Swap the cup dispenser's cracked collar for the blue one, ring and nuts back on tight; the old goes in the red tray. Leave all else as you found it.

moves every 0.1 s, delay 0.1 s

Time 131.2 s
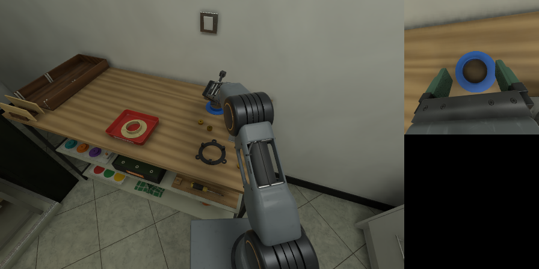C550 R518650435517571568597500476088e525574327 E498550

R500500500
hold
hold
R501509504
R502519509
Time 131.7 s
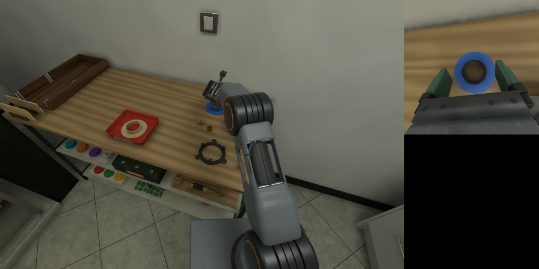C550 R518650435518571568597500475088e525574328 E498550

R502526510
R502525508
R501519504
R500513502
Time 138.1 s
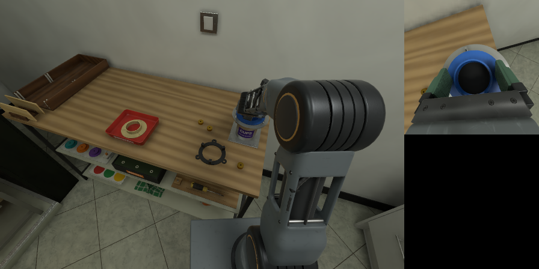C550 R552631392530571563590500456088e538543293 E498550

R490469489
R480471481499499500500
R469483471498497501500
R462496465498495501460
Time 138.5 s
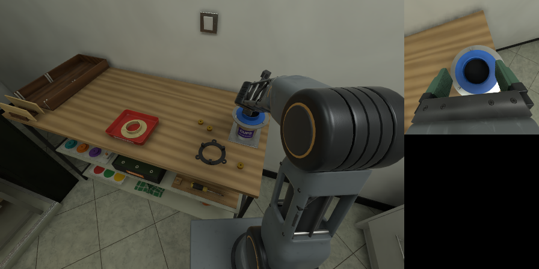C550 R547620387530571563590500457088e538539283 E498550

R460504463498494501460
R460511464498493501460
R462520465498493501500
R465528467498493501460
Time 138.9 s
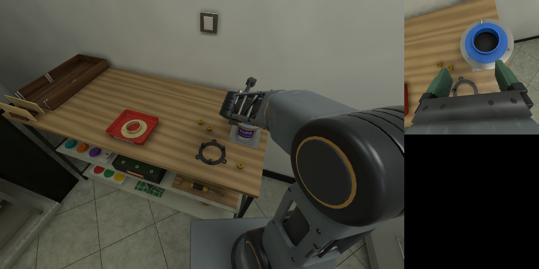C550 R531620372524573564594500465083e537537271 E498550

R468536471498494501460
R470541474498494501463
R472544475498494501500
R476542477498495501500
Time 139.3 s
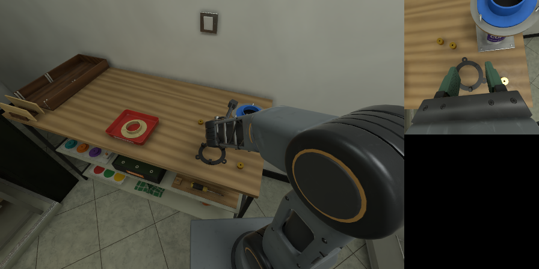C550 R517633359518575564596500473047e534537272 E498550

R480536481498495501500
R486525487498496500500
R494512494
R498503499
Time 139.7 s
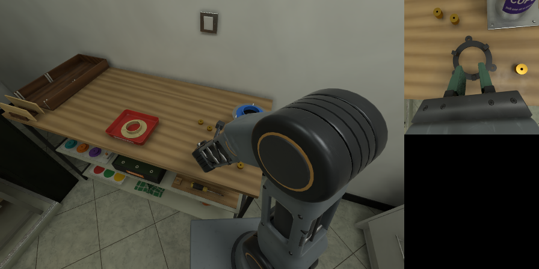C550 R509648351513576564598500480028e528539280 E498550

R500500500
hold
R500505500
R500514500
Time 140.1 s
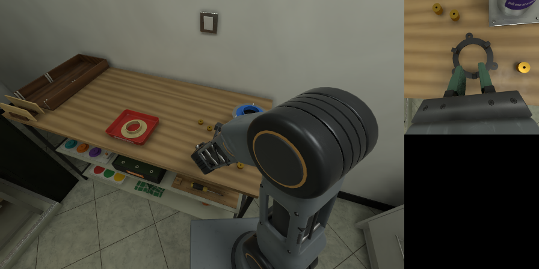C550 R508649351513576563598500480028e527539280 E498550

R499522501500501500500
R500525500
R500522500
R500516500
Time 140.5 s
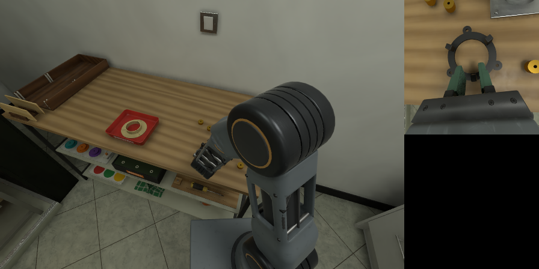C550 R508658351514576563598500479028e522543287 E498550

R500510500
hold
hold
hold
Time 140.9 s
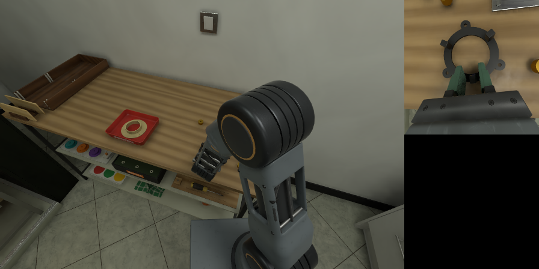C550 R508662351513576564598500479028e519545292 E498550

R500500500500500500472
hold
hold
hold
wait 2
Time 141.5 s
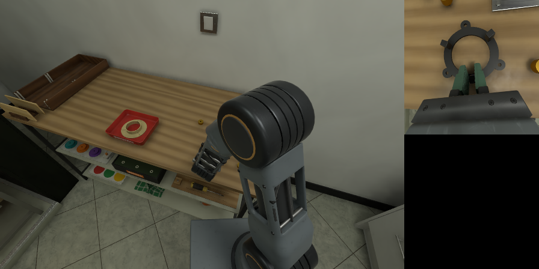C550 R508662351513576564598500479015e519545292 E498550

hold
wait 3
R500490500
R500478500500499500500
R500463500500498500500
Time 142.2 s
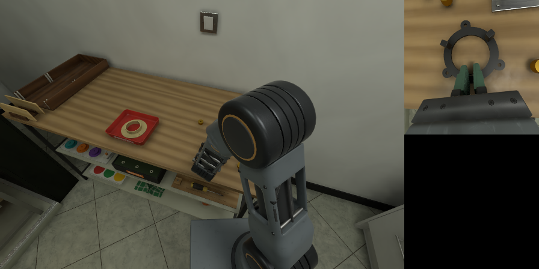C550 R508660350513576563598500479011e520544290 E498550

R500453500500496500500
R501448501501496500500
R503448502501496500500
R509451508
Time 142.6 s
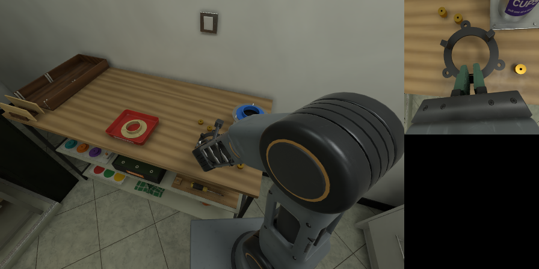C550 R508642351510576564599500484011e531538274 E498550

R518456514500500500500
R528466521500504500500
R536477526500507499500
R541488529500508499500
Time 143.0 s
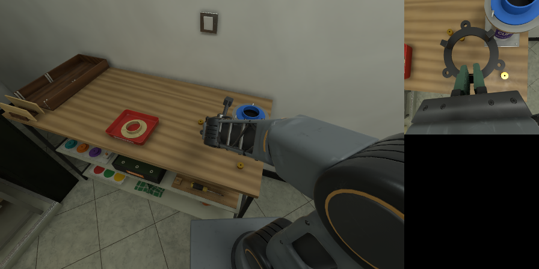C550 R513625355509576564599501485011e539536261 E498550

R543495530500509499500
R543499530501508499500
R542501530501507499500
R541503529500506499500
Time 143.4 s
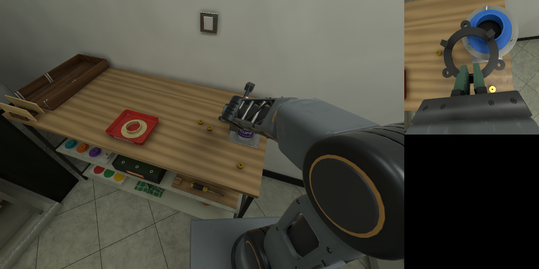C550 R533621369518576562596501472011e538536267 E498550

R537507526500505499500
R523512516
R508514506500501500500
R500510500
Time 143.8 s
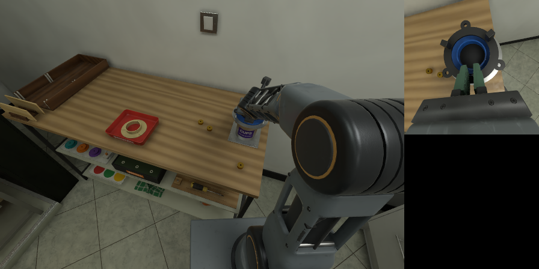C550 R547624379522576561594500465011e538538278 E498550

hold
hold
hold
hold
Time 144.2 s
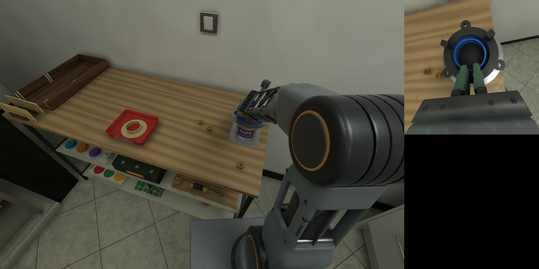C550 R547626379522576561594501465011e539538280 E498550

hold
R500502500
R500505500
R500506500
R500506500
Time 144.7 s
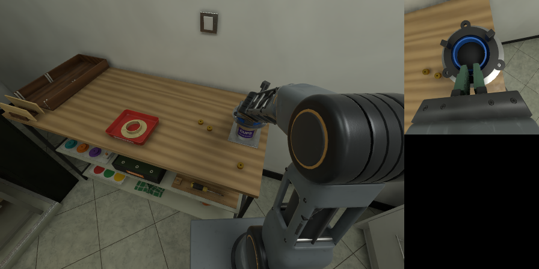C550 R547627379522576561594500465011e539538280 E498550

R500505500
R500505500500499500500
R500506500
R500506500
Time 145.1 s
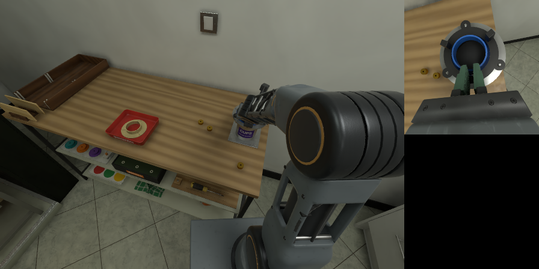C550 R547630379522576561594500466011e539539282 E498550

R500504500
hold
R500500500500500500500
hold
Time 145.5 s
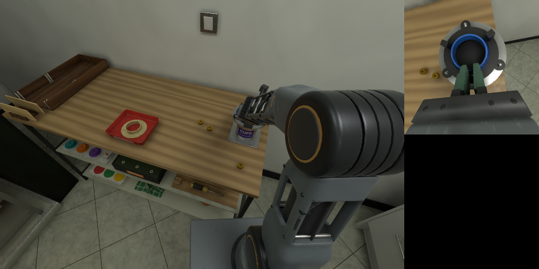C550 R547631379522576561594500466011e538539283 E498550

hold
hold
hold
hold
R500500500500500500517
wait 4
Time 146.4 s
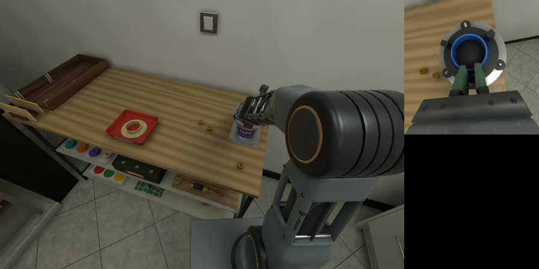C550 R547631379522576561594500466020e538539282 E498550

hold
hold
R500494500
R500485500500500500516
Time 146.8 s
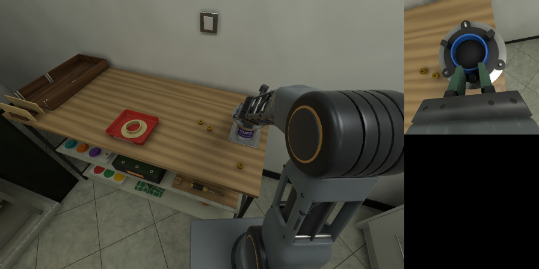C550 R547630379522576561594500466028e539539282 E498550

R499479501499500500500
R496478503497499500500
R492479504495498501500
R491478504494497502500
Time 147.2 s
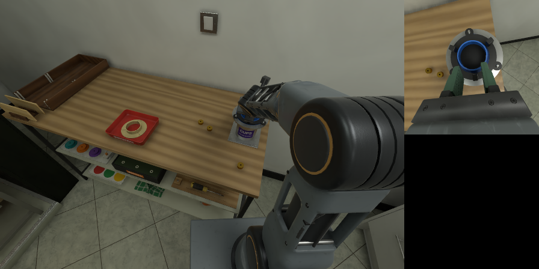C550 R546622380521578559594500467042e539538278 E498550

R482481509492495503500
R468487517488491503500
R456496523486489503500
R453503525486488503500
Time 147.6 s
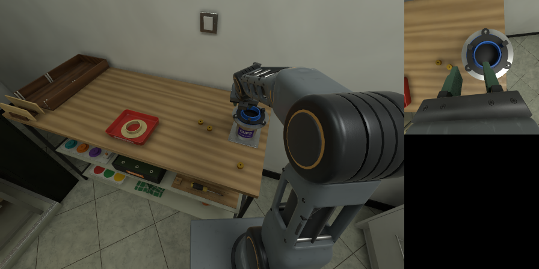C550 R535615385512587548597499476044e538539281 E498550

R454511524487489503500
R457521523487490502500
R461530521487491501500
R466537518487492501500
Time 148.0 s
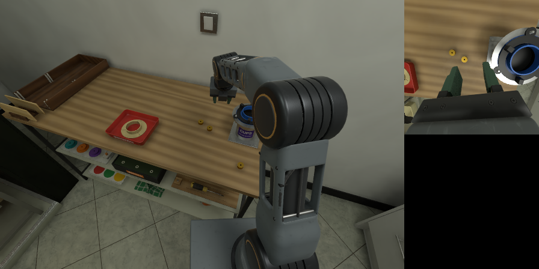C550 R516621395503595531600499492044e532545298 E498550

R471543515487493501500
R474546513488494501500
R476547513488495500500
R476546512488495500500
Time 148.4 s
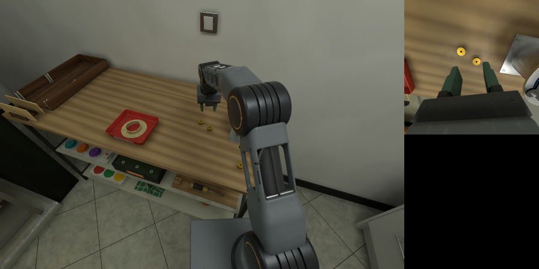C550 R503640401500599512600500502044e525559315 E498550

R480541510491496500500
R489531506495498500500
R495517502498499500500
R498506501
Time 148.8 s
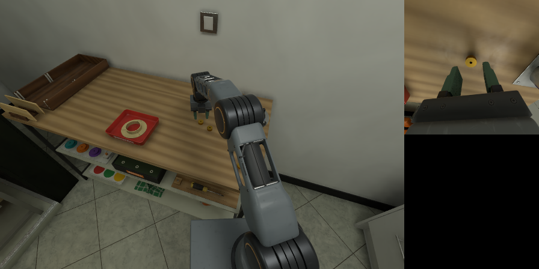C550 R497655405500600500600500507044e520576327 E498550

R500501500
hold
hold
R500506500
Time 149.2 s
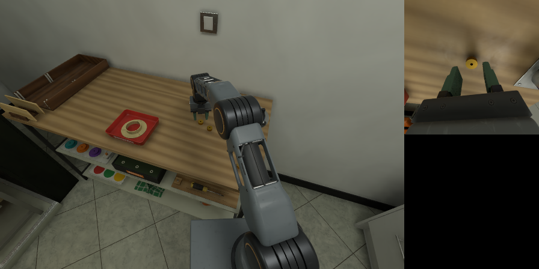C550 R496656405500600500600500507044e519577328 E498550

R500515500
R501520500
R501516500
R500510500
